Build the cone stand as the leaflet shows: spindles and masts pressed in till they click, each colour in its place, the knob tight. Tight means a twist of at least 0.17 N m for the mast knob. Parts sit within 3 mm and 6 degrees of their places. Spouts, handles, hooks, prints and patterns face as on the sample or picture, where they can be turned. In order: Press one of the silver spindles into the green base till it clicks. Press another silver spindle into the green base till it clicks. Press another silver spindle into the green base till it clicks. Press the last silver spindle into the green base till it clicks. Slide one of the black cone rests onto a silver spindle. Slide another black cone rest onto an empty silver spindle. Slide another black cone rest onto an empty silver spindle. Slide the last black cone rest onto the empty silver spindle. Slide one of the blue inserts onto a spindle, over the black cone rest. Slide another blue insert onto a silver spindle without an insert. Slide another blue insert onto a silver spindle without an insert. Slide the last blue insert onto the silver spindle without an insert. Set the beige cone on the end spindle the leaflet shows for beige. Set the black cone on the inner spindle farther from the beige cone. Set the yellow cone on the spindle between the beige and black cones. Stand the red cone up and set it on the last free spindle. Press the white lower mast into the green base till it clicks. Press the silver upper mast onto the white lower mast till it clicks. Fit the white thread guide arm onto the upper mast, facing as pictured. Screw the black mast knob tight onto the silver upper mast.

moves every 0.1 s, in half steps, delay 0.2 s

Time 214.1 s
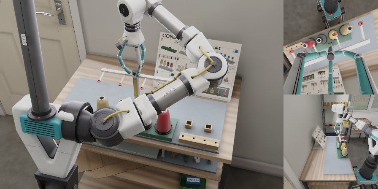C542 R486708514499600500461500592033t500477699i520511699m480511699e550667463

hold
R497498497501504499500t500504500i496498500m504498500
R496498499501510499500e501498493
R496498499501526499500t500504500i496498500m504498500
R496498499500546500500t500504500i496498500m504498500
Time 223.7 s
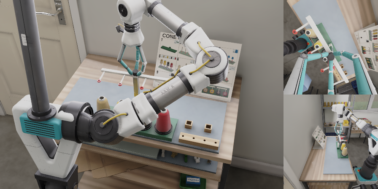C542 R486708515500600500600500506019t500485699i514507699m486509699e549658457

R499494496501642499500i474490490e497482483
R499494496501642499500
R497494494501642499500e496476479
R496496496500640500500
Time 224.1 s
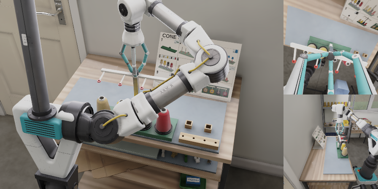C542 R486708515500600500575500434019t500485699i514507699m485509699e548654454

R496496496500640500500
R496494496500640500500e496480482
R496494496500642500500
R496494496500642500500e493476479
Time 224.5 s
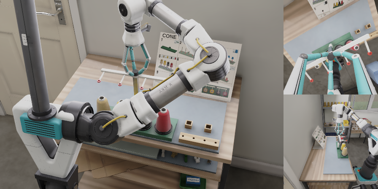C542 R486708515500600500507500400019t500485699i514507699m485508699e547651452

R496494496501642499500i475491490
R496494496501642499500e499492490
R494494497500642500500
R494494497500642500500e506508500
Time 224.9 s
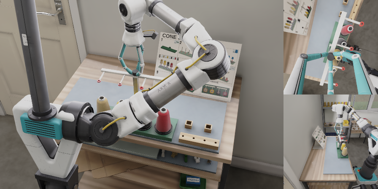C542 R486708515500600500435500424019t500484699i513507699m485508699e545647449

R494494497500642500500
R494494497500642500500t500516495i478493492m521486491
R496494499500642500500t500518494i476492491m523485490e504506499
R496494499500634500500i475491490m524484489
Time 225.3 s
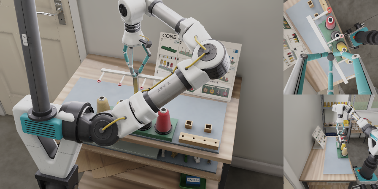C542 R486708514500600500400500492019t500485699i513507699m485508699e545646449

R496494499500598500500m525484489
R496494499500556500500t500515495i479493492m521486491
Rt500512496i482495494m517488493
Rm518488492
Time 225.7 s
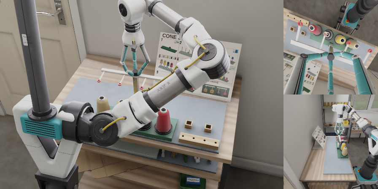C542 R486708514500600500413500550019t500485699i513508699m485508700e545646449

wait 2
Rt500506498i491497497m509494497
Rt500499500i499500500m500500501
Ri501501500m499500500
R496496499500496500500t500499500i501501500m499501500
R497496500500474500500t500499499i501501499m499501499
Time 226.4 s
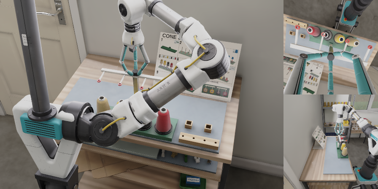C542 R486708514500600500415500552023t500483699i514508700m483509700e545646449

R497498500500444500500t500498500i502502500m498501500
R499498499501406499500t500496500i504503500m497502500
R497498497501378499500t500495500i504502500e513526507
R497498497500360500500t500497500m499501499
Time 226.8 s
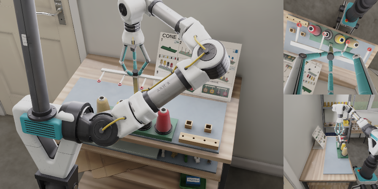C542 R486708514500600500407500537027t500480699i516510699m481510700e546648450

R497498497499354499500
R499498499499350499500e511530514
R497498500500350500500
R499496499500350500500
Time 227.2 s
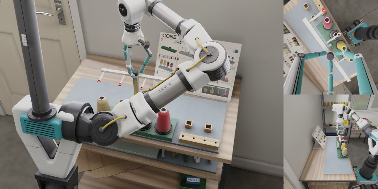C542 R486708514500600500407500464033t500477699i520511699m480511699e547652453

R497496497500350500500e508526511
R497498497500350500500
R496498499500348500500
R496498499500348500500e510528510
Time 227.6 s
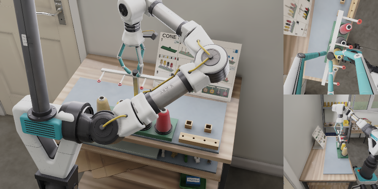C542 R486708514500600500464500407033t500477699i520511699m480511699e548656455

R497498500500350500500
R497498500500350500500
R497496497500350500500e507526510
R497498497500350500500
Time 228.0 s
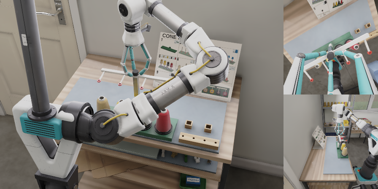C542 R486708514500600500544500410033t500477699i520511699m480511699e549660458

R497498497500350500500e506524508
R496498499500348500500
R497498500500356500500e507524507
R497498500500394500500
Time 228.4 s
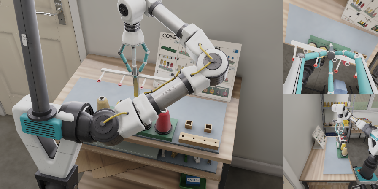C542 R486708514500600500596500472033t500477699i520511699m480511699e550663460

hold
hold
hold
hold
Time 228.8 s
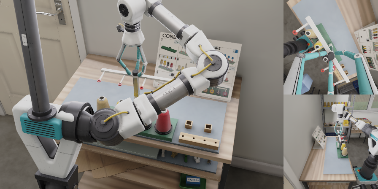C542 R486708514500600500596500527033t500477699i520511699m480511699e550665461

hold
R497496497500504500500t500504500i496498500m504498500
R497496497500510500500
R497496497500526500500t500504500i496498500
R497498500501546499500t500504500i496498500m504498500
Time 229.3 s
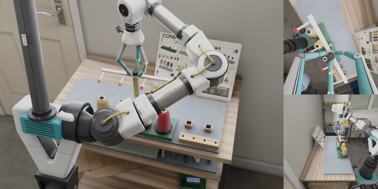C542 R486708514500600500596500527029t500479699i518510699m482510699e550665461

R497498500501578499500t500504500i500500499
R496498499501606499500t500504500i500501500m499500500e501486484
R497498497500624500500t500503499i492497498m505496498
R497498497500632500500t500510496i481492494m514490494
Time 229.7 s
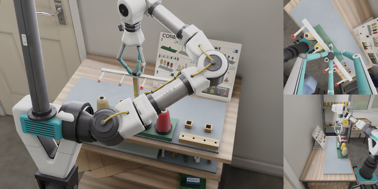C542 R486708514500600500600500499024t500483699i518509699m485510700e550664460

R499498499500636500500t500517493i473487489m523486490e500484483
R499496499500638500500t500518493i473487489
R499494499501638499500t500511496i480493493m514491495
R499494499501638499500t500513496i477492492m515489494e499480482
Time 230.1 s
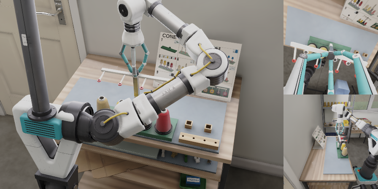C542 R486708514500600499575500434020t500484698i516507699m487508698e549660458

R499494499501638499500t500515495i474492491m516487493
R500494497500632500500t500517494i471492489m518484491
R497498497500482500500i470494489
R500498497i469497489m514481492
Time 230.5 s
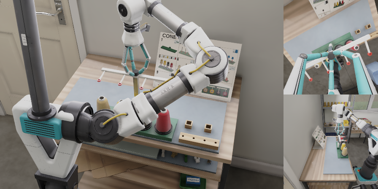C542 R485708515500600500509500400020t500484698i518504699m490511698e549657456

Rm513479492
hold
Rm518484491
R497496497500502500500t501520492i468490487m524483488
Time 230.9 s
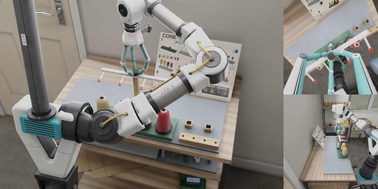C542 R486708515500600500523500403019t500484698i516507699m487508699e549659457

R497496497500528500500t501524490i464487484m529480485e500494492
R497496497500550500500i463487484
R497496497501548499500
R497496497501532499500i461488483m528478485
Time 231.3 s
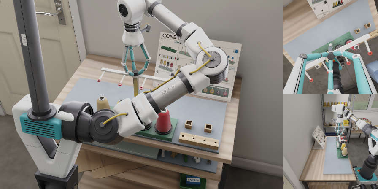C542 R486708515500600499519499402019t500485698i516507699m487508698e549658457

Rt501524491i460490483m526476485
hold
Rt501524491i459492483m524474485
hold
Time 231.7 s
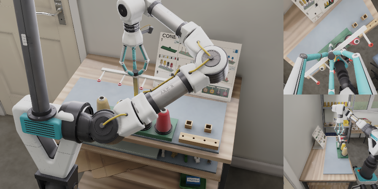C542 R486708515500600500503500400019t500485698i517505699m490510698e549657456

Rt500512496i480494493m513487494
R499498496t500499500i500499500m501500500
Ri501500500m499501500
Rt500499500i500502500m498501500
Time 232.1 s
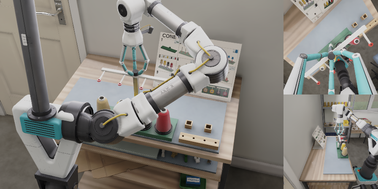C542 R486708515500600500502500400020t500484698i518505699m489510698e549657456

Rt500499500i500502500m498501500
R500496497t500498500i501503500m497501500
R500484497t500491500i506507500m490504500
R499466499t500482501i510510500m485506501
R494446492t500480501i513511500m482507501
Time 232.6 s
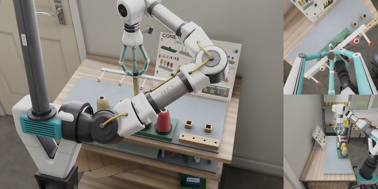C542 R486708514500600500502500400027t500480698i521507699m486512699e549657456

R490426479t500485501i512509500m485506501
R483424452t500494500e493472479
R477438424i503503500e503480463
R476458411e509490458
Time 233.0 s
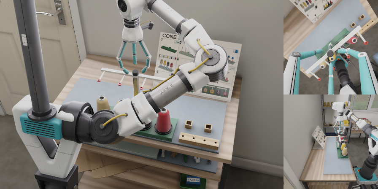C542 R485700513500600500502500400068t500458700i535519699m466520700e547654455

R477474418e511498460
R484484442
R490492467
R493494484
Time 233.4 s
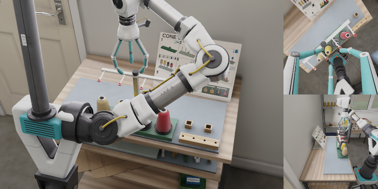C542 R482693500500600501502501400071t500458699i536521699m464521700e548651450

hold
hold
hold
hold
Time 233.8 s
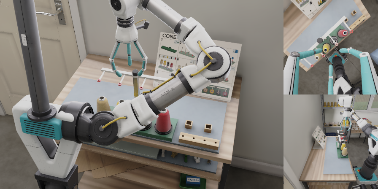C542 R482693497500600500502500400071t500458699i536521699m464521700e548651449

hold
hold
hold
hold
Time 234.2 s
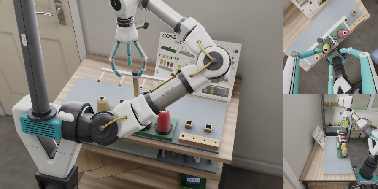C542 R482693497500600500502500400071t500458699i536521699m464521700e548651449

hold
hold
hold
hold
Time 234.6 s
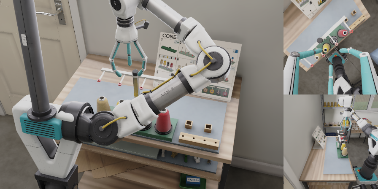C542 R482693497500600500502500400071t500458699i536521699m464521700e548651449

done
